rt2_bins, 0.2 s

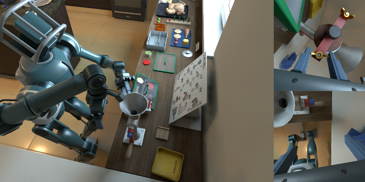R 382 -308 377, 0 0 -100, 0 -100 0, 110. L 455 -66 191, 33 -92 -21, 39 -7 92, 38. Base. Camera 534 -728 1020, -3 65 -76, 100 5 0

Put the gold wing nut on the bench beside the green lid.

0 128 128 128 128 128 128 0 128 129 128 132 153 128 255 128 128 128
